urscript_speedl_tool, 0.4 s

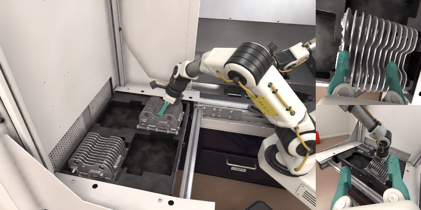R 317 407 763, -94 9 -33, -34 -42 84, 72. L 27 590 782, -37 92 11, 30 1 95, 71. Camera 1564, 0 59 81, 100 0 0

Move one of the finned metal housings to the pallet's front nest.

speedl(in_tool([0.000, 0.001, -0.001, 0.00, 0.00, 0.00]), a=5) # right
rq_move(0) # right
speedl(in_tool([0.006, 0.020, -0.010, 0.01, 0.02, -0.02]), a=5) # left
rq_move(0) # left
